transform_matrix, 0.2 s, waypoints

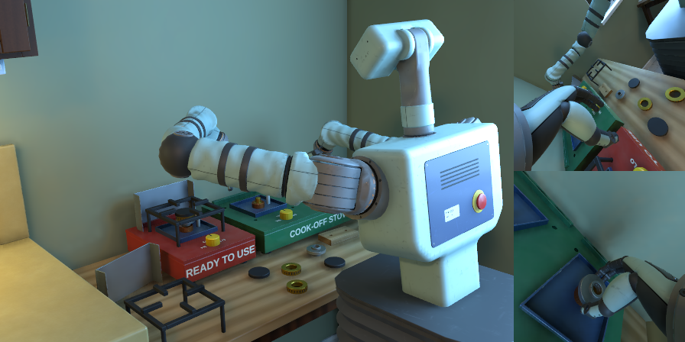R 712 -332 121, 1 0 -100, 100 0 1, 49, tips 12 8 105, 20 70 106, 5 70 105. L 516 111 253, -1 -3 -100, 13 99 -3, 50, tips 13 -8 104, 20 -71 105, 6 -71 106. Base. Camera -661 1021 724, 74 -61 -28, -64 -76 -4
right matrix: -0.001 1.000 0.013 0.712 1.000 0.001 0.004 -0.332 0.004 0.013 -1.000 0.121; gripper: 0.049; thumb: 0.012 0.008 0.105; index: 0.020 0.070 0.106; middle: 0.005 0.070 0.105
left matrix: -0.991 0.132 -0.007 0.516 0.132 0.991 -0.031 0.111 0.003 -0.032 -0.999 0.253; gripper: 0.050; thumb: 0.013 -0.008 0.104; index: 0.020 -0.071 0.105; middle: 0.006 -0.071 0.106
base: 0.000 0.000 0.000

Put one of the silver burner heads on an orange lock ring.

right matrix: 0.000 1.000 0.013 0.711 1.000 0.000 0.003 -0.332 0.003 0.013 -1.000 0.121; gripper: 0.047; thumb: 0.013 0.008 0.105
left matrix: -0.991 0.132 -0.007 0.515 0.132 0.991 -0.032 0.111 0.002 -0.033 -0.999 0.253; thumb: 0.013 -0.008 0.105; middle: 0.006 -0.071 0.105
